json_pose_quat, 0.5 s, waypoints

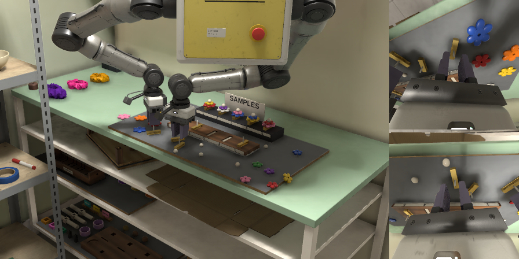R 217 152 69, -1 0 -100, 52 85 -1, 22. L 332 255 68, 0 0 -100, 95 32 0, 22. Base. Camera -1465 89 836, 91 1 -41, 1 -100 1
{"right": {"position": [0.217, 0.152, 0.069], "rotation": [0.002, -0.270, -0.963, 0.002], "gripper": 0.022}, "left": {"position": [0.332, 0.255, 0.068], "rotation": [0.000, 0.582, 0.813, 0.000], "gripper": 0.022}, "base": [0.000, 0.000, 0.000]}

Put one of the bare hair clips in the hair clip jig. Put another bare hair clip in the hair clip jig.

{"right": {"position": [0.218, 0.154, 0.031], "rotation": [0.000, -0.266, -0.964, -0.002]}, "left": {"position": [0.332, 0.254, 0.030]}}
